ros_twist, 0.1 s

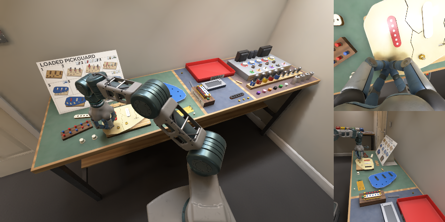R 537 337 48, 0 1 -100, -82 -58 0, 2, tips 0 -11 156, 10 0 156, 0 10 156, -9 0 155. Base. Head -13 47. Camera 17 144 647, 67 -16 -73, -23 -97 0

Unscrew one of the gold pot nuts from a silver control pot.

twist: {linear: {x: 0.001, y: -0.001, z: 0.020}, angular: {x: -0.03, y: -0.02, z: -2.16}}
gripper: {position: 0.000}
thumb: {thumb_x: 0.000, thumb_y: -0.009, thumb_z: 0.009}
index: {index_x: 0.016, index_y: 0.000, index_z: 0.018}
middle: {middle_x: 0.000, middle_y: 0.014, middle_z: 0.010}
ring: {ring_x: -0.011, ring_y: 0.000, ring_z: 0.010}
cmd_vel: {linear: {x: 0.000, y: 0.000}, angular: {z: 0.00}}
head: {pan: 0.00, tilt: 0.00}
